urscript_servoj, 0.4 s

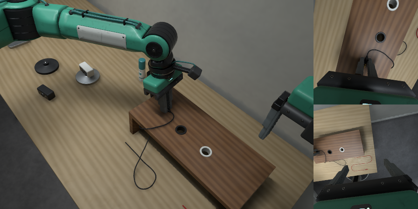R joints 94 49 -68 90 -87 115 -137, 611 -327 1125, 0 0 -100, 0 -100 0, 110. L joints 83 19 -84 80 86 -83 -21, 658 7 914, 3 -18 -98, -99 -14 0, 11. Torso joints 593. Camera 295 -320 1470, 47 47 -75, 74 -67 4
servoj([1.6391, 0.8516, -1.1856, 1.5770, -1.5198, 2.0049, -2.3960]) # right
rq_move(0) # right
servoj([1.4469, 0.3249, -1.4647, 1.4029, 1.5026, -1.4460, -0.3625]) # left
rq_move(229) # left
set_torso([0.593])

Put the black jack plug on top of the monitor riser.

servoj([1.4497, 0.3248, -1.4630, 1.4032, 1.5048, -1.4500, -0.3620]) # left
rq_move(186) # left
